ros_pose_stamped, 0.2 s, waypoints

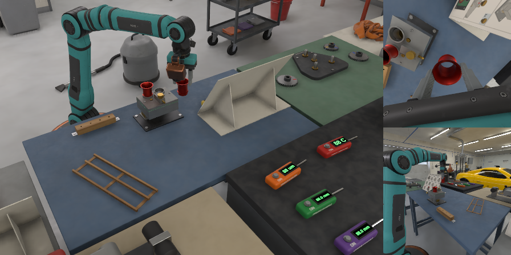R 485 500 247, 1 0 -100, 40 92 0, 54. Base. Camera 1762 331 1030, -77 12 -62, 16 99 0
pose: {position: {x: 0.4855, y: 0.5004, z: 0.2468}, orientation: {x: 0.203, y: 0.979, z: 0.001, w: 0.003}}
gripper: {position: 0.0535}
base: {forward: 0.0000, left: 0.0000, turn_left: 0.000}

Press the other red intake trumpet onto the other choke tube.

pose: {position: {x: 0.4204, y: 0.4599, z: 0.2396}, orientation: {x: 0.216, y: 0.976, z: 0.000, w: 0.002}}
gripper: {position: 0.0435}
base: {forward: 0.0000, left: -0.0001, turn_left: 0.000}
